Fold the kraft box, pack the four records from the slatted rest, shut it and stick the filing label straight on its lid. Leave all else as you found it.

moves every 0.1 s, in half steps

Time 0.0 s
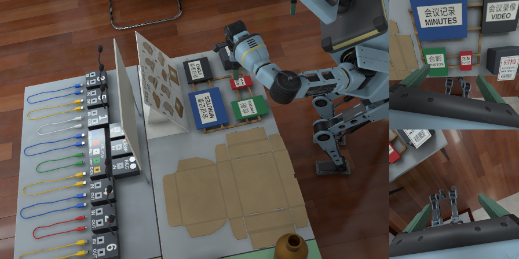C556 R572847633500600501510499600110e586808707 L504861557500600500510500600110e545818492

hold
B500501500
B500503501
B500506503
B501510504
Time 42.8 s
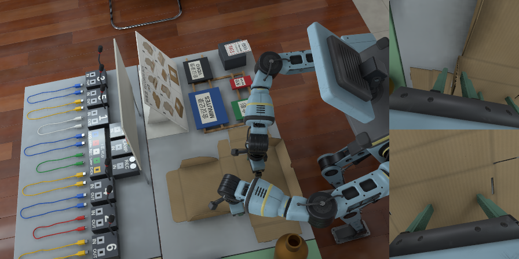C556 R514908456491600498482501598104e534829528 L498899409514599503483500599031e563841382

L498502498
hold
hold
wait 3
L498500500
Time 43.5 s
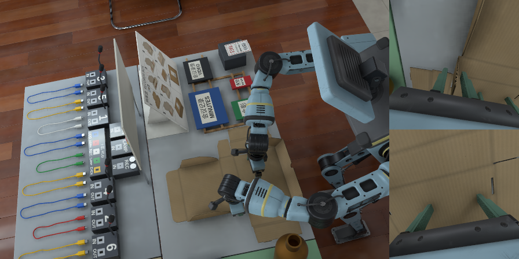C556 R514908456491600498482501598104e534829528 L498899409513599503483500599031e563841381

hold
hold
hold
R502524502 L494502502500500500479
R502528502 L488502505500500500469
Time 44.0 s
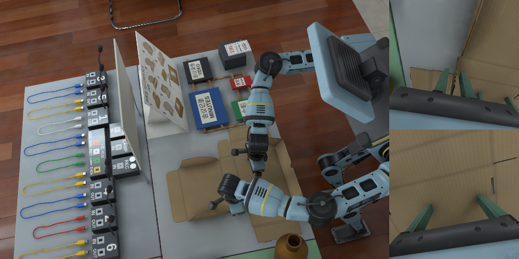C556 R514908456491600498482501598104e534829528 L497899410513599503483500599019e563841382

R502530502
R502532502
hold
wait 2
L500502498
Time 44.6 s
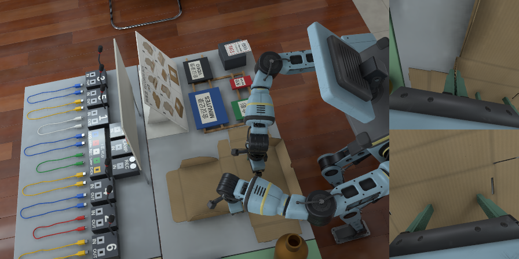C556 R514908456491600498482501598104e534829528 L497899410513599503483499599002e562841383

L502500498498502502500
L508496500498502506500
L516494501497502510500e516486461
L530490502497502514500
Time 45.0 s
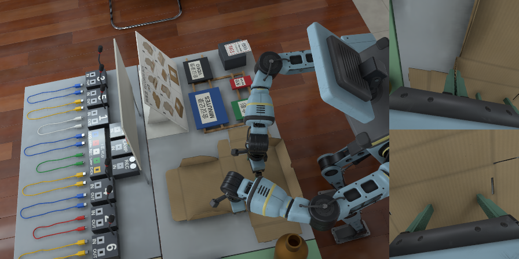C556 R515908456492600498481501598104e534829528 L498898410506600501483500599002e565840378

R500532502 L540488506497502516500
R498502500500500500500 L498502500500500500500
hold
hold
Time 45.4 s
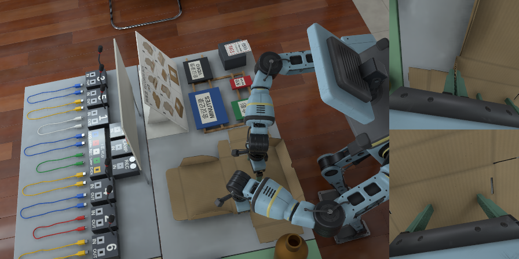C556 R515908456492600498480501598104e534829528 L499897410504600501482500598003e566839374

hold
hold
hold
L498504500500500502504
R500508500
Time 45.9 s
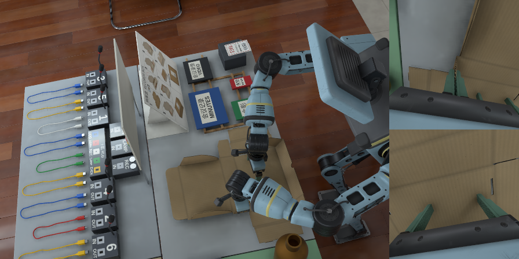C556 R515908456492600498480501598104e534829528 L499897410503600500482500598002e566839374

R500514500
R500518500
R500522500 L500504500500502500500
L502502502500502498500
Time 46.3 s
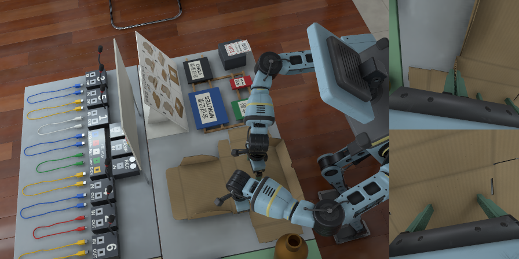C556 R515908456492600498480501598104e534829528 L499897410502600500482500598003e566839374

L508500502500504496500
L512498505500504498500
L516496505502502502500
L520496507502502504500
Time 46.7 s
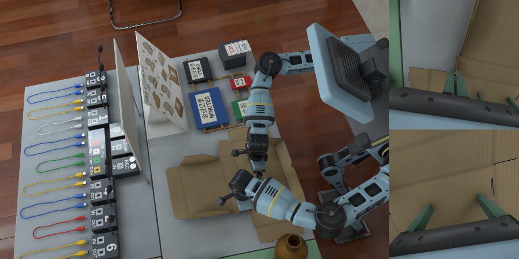C556 R515908455492600498479501598104e534829528 L501897410499600500482500598003e568839372

R498522500 L522496507500504504500
L521498509500504504500
L521500509502504504500
L521502509502504504504
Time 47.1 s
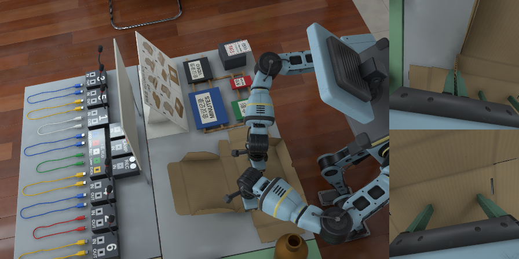C556 R515908455493600498479501598104e534830528 L504896411492600498482500598003e571839367

L519504509502504502500
L515504509502504500500
L510506507
hold
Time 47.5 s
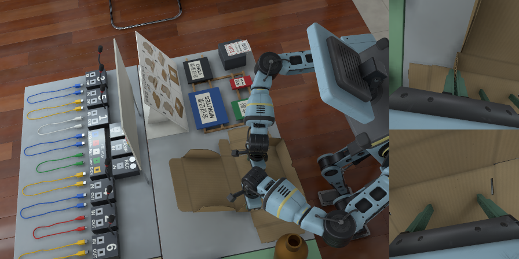C556 R515908455492600498479501598104e534830528 L506896411490599498482500598003e573839364

hold
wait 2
R496526502 L516508505500498494492
L526508506500494494500
R496528502 L532510506500498498500e511496487
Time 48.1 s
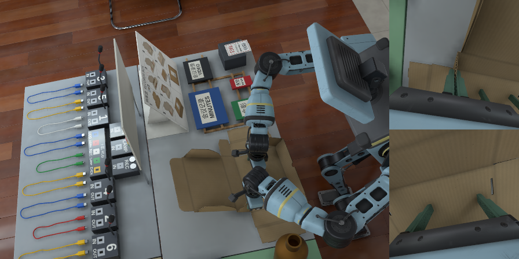C556 R516908455493600498478501598104e534830528 L508896411489599497479500598003e574839364

L530512508500500502500
L531516510500502504500
L531520510500502504500
L533524510500504506500
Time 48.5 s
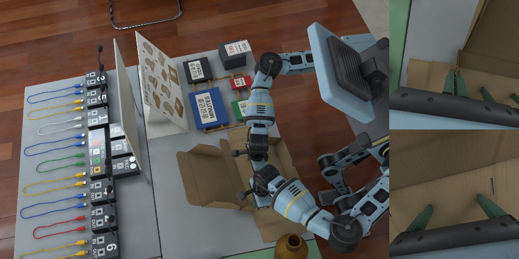C556 R516908455493600498478501598104e534830528 L512896412480598496478500598003e577838359

L533528510500504506500
L531532510498504506500
L527536510498504506500
L526540508498504508500
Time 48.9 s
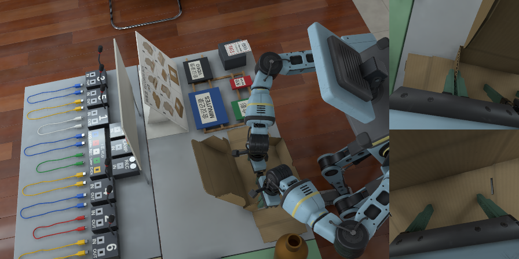C556 R516908455492600498478501598104e534830528 L518898413469595493478500598003e581840355

L524542507498504508500
L520546505498504506500
L516546505500504504500
L508542504e500510500
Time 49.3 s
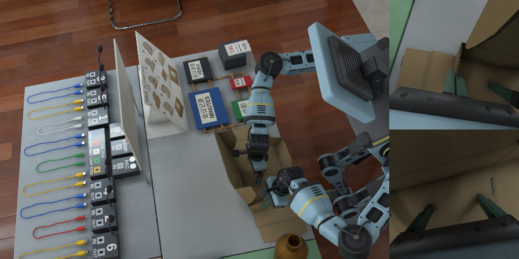C556 R516908455492600498478501598104e534830528 L522903414458590492479499598003e584843353

L506542504500502492500
L500536504
L496532504
L492534502
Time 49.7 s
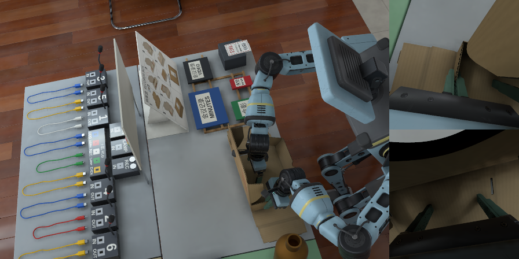C556 R515908455492600498479501598104e534830528 L523906415459591491479500598003e584843353

L494536502
hold
L496528502
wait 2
R498522498 L494524496
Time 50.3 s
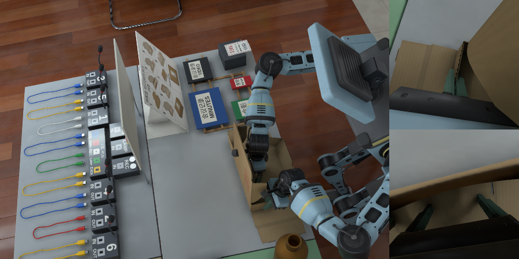C556 R515908455492600498480501598104e534830528 L523907415459591491479500598002e583844353

R498516492500502498500 L494520492502504494500
R501516484500504500500 L493520484
R503516476500504500500 L495520476500504496500
R506516474500504500500 L498520474500504496500
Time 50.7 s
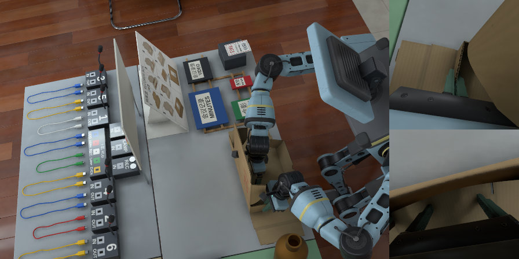C556 R515908453492600498483501598104e534830526 L522907412459591493482500598002e585844352

R505516476500504500500 L499520476500504496500
L499520484
R502516492
hold
hold
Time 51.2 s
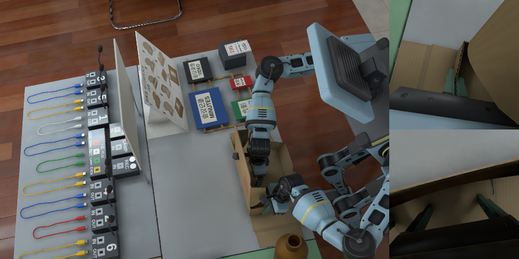C556 R516908451491600498484501599104e534830524 L522907410459591493483500599002e587844350

R502498494 L500522496
R504478494500500498475e502482498 L500524498
R514448499e504460506 L500526498
R524428505500500500460e505450516
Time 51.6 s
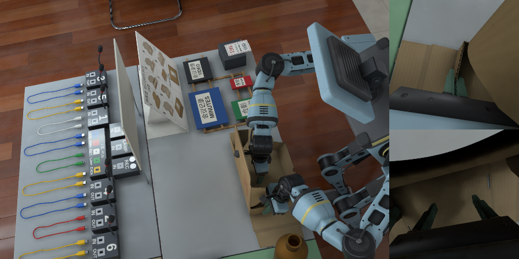C556 R518900450492600498484501599076e535826524 L522907410459591493483500599002e587843350

R525424516498500500472e504450528
R523430525496500500465
R509444555488500501500
R497462580482500501478
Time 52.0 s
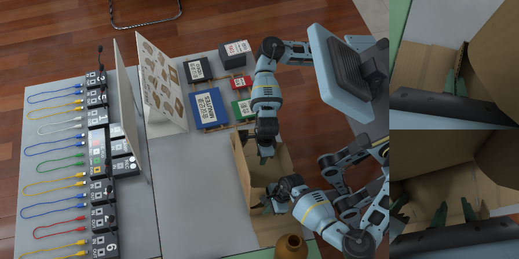C556 R522886460490599491484507598027e535817536 L522907410459591493483500599002e587844350

R486478597478500501500e510496639
R482488601476500501488e521506644
R474492603476502503500e532518640
R462496594478502503494e538528629
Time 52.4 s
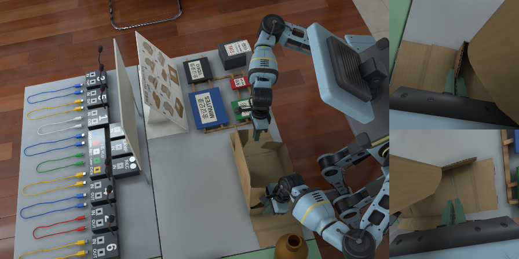C556 R518883482488596473484525596000e540818567 L522907410459591493483500599002e587844350

R432506560482500501500e524530574
R403516520488500501500
R386522489492502502500
R389524475494502504500
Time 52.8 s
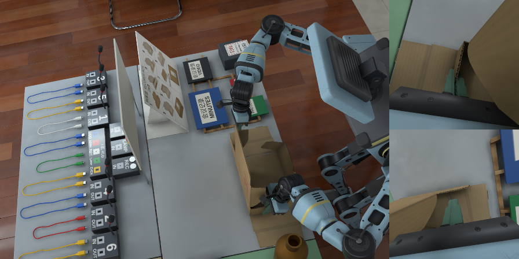C556 R497886486486593465484533593000e541825574 L522907410459591493483500599002e587844350

R407520474e475520448
R429514478e483512455
R461508486e490506471
hold
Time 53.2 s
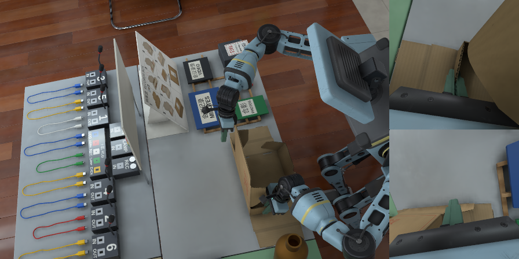C556 R485888482485592464484534593000e537829565 L522907410459591493483500599002e587844350

R496502498
hold
R496508498498500500500
R496528498
